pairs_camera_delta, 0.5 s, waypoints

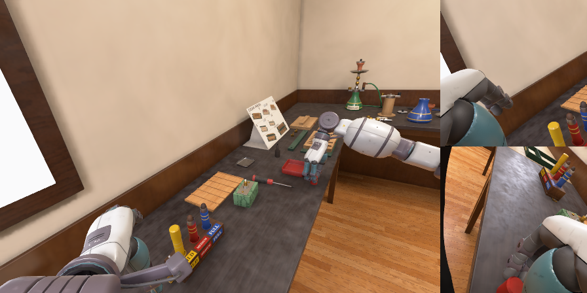R 428 137 946, 11 91 40, -81 31 -50, 19, tips 22 37 153, 34 76 155, 9 78 155. L -148 200 402, 10 62 78, 52 64 -57, 119, tips 22 14 152, 30 -130 154, 6 -130 154. Base. Camera 592, -10 -91 -40

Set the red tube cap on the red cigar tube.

R: position x=-58 y=-49 z=-55 rotation rx=+0.0 ry=+1.8 rz=+1.1 grip=-15 thumb thumb_x=+2 thumb_y=+19 thumb_z=-6 index index_x=-2 index_y=-10 index_z=-3 middle middle_x=-1 middle_y=-10 middle_z=-4 | L: position x=+0 y=+0 z=+0 | base forward=+0 left=+0 turn_left=+0.0
